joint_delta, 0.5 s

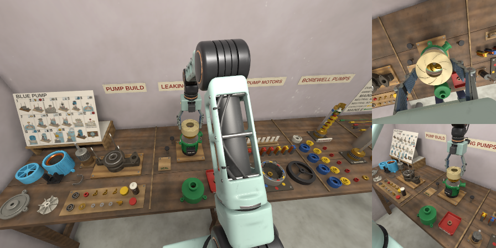R joints 1 40 -2 83 2 57 2, 598 -20 224, 0 0 -100, -10 -100 0, 97. Torso joints 436. Base. Camera 2 119 779, 73 -14 -66, -19 -98 0

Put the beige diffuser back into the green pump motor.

R500534501520501446499494 B500500500
